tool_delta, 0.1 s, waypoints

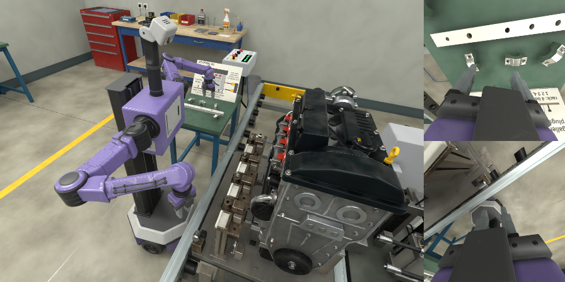R -76 745 494, 0 100 1, -69 0 -72, 30. L 13 823 1617, 5 100 3, -78 2 62, 78. Base. Camera 920, 3 62 78, 100 -5 0

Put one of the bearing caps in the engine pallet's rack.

R500500500 L511548509497506474500 B500500500
